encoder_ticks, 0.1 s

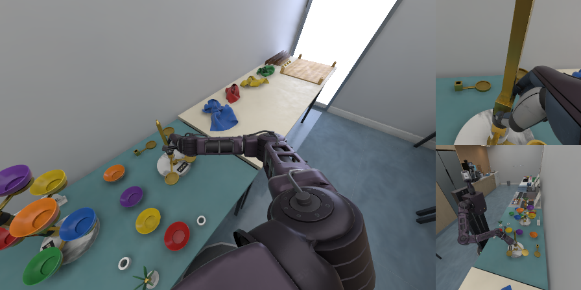R joints 49 44 -68 103 13 -52 103, 583 -108 143, 34 46 -82, 91 -37 16, 11, tips 13 24 104, 12 57 106, 5 38 53, -9 35 47, -18 35 42. Torso joints 672. Base. Head -36 49. Camera 114 -48 650, 53 -38 -76, -58 -81 0
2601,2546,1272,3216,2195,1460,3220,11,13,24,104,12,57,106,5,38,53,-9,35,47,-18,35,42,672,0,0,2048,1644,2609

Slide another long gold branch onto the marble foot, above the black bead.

2601,2545,1272,3216,2193,1459,3221,18,13,17,104,12,61,106,5,38,53,-9,36,47,-18,35,42,672,0,0,2048,1645,2609
